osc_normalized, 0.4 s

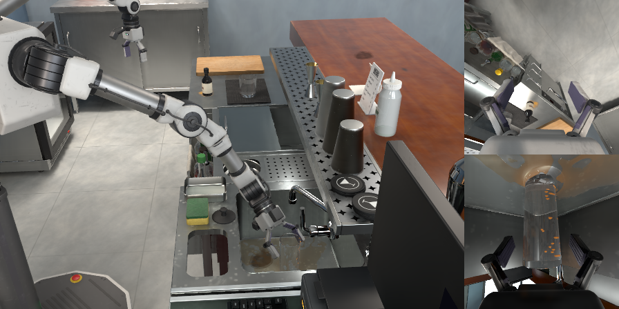R 472 -709 710, -10 -78 -62, 99 -12 0, 96. L 680 247 1051, 0 0 -100, 0 100 0, 96. Camera -431 -1330 1666, 63 59 -50, 68 -74 -2

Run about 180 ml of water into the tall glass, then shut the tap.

[-0.002, 0.140, 0.161, 0.000, 0.000, 0.000, -0.94, 0.000, 0.000, 0.000, 0.000, 0.000, 0.000, -1.00]
